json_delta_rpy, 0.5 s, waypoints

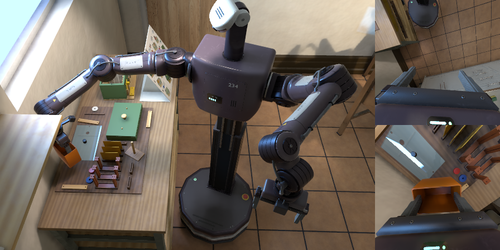R 410 -678 1044, 0 0 -100, 36 93 0, 82. L 543 285 1406, 0 0 -100, 0 100 0, 110. Base. Camera 991 194 2266, -59 -24 -77, -37 93 -1

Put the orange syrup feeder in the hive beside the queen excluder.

{"right": {"position": {"x": -41.4, "y": -13.9, "z": 62.5}, "rotation": {"roll": 0.3, "pitch": 0.2, "yaw": 0.0}, "grip": 0.77}, "left": {"position": {"x": 0.9, "y": 0.4, "z": -0.6}, "rotation": {"roll": 0.0, "pitch": 0.1, "yaw": 0.0}}}
